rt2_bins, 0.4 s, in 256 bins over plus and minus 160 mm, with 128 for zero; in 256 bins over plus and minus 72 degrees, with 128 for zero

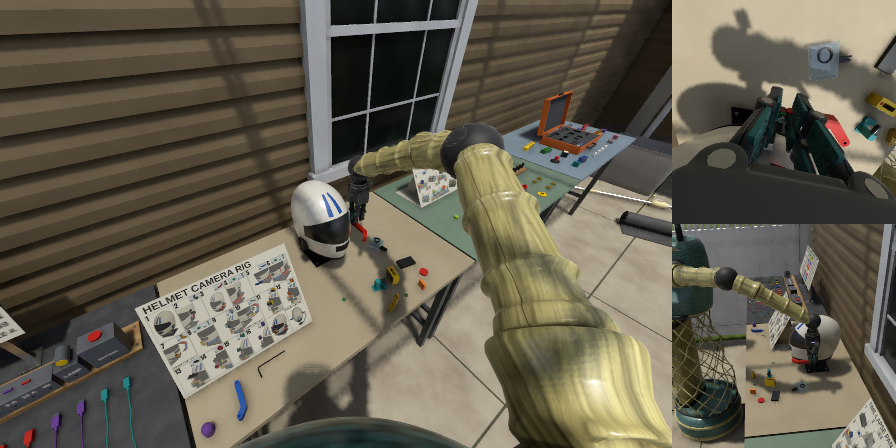R 962 -333 986, 0 -1 -100, -97 -25 0, 16. Base. Head -15 40. Camera 133 -22 1684, 74 -20 -64, -26 -97 0

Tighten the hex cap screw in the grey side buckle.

0 135 134 128 128 129 208 218 128 128 128 128 128
